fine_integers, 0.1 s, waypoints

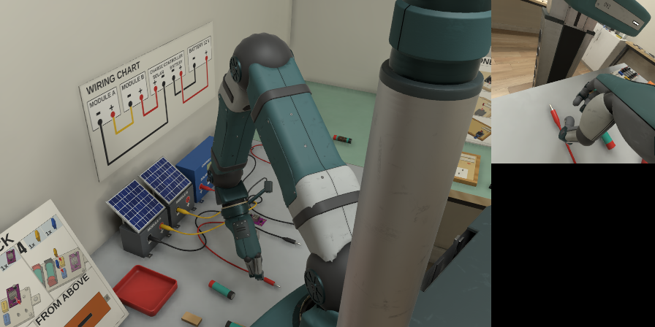R 349 -133 45, -18 -23 -96, -76 65 -2, 14, tips 17 26 107, 17 67 108, 6 44 74. Base. Camera -156 405 811, 60 -58 -54, -70 -72 0
34892,-13257,4483,11963,-26164,1970,1405,1678,2640,10675,1728,6710,10769,637,4379,7387,0,0,0

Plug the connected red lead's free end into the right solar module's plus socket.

34955,-13252,3050,12311,-26155,1739,1419,1663,2566,10634,1725,6693,10770,637,4382,7336,-3,0,-1
